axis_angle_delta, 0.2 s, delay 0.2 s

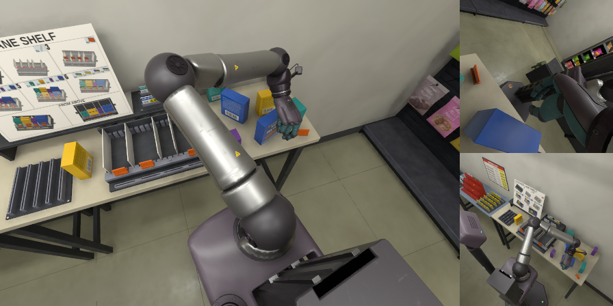R 311 -256 84, -6 20 -98, -98 -17 2, 17, tips 14 31 124, 23 63 125, 6 62 125, -10 41 66, -21 39 60. Base. Camera 3 121 693, 45 -24 -86, -47 -88 0

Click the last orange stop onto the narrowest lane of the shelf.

position: 1.0 -11.1 -1.1; rotation: 0.08 -0.05 -1.00 30.6; thumb: 0.0 0.0 0.0; index: 0.0 0.0 0.0; middle: 0.0 0.1 0.0; ring: 0.0 0.0 0.0; little: 0.0 0.0 0.0
base: 0.0 0.0 0.0
